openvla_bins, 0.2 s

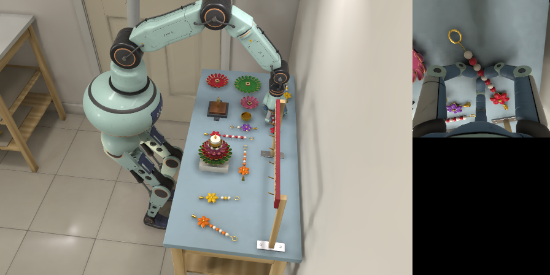R 283 -80 1638, 0 68 73, 51 63 -59, 13, tips 0 -17 131, 13 6 131, -12 5 131. Base. Camera 1145, -1 -68 -73

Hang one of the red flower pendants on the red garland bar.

129 123 123 128 130 129 0 128 128 128 128 128 128 128 128 128 128 128 128
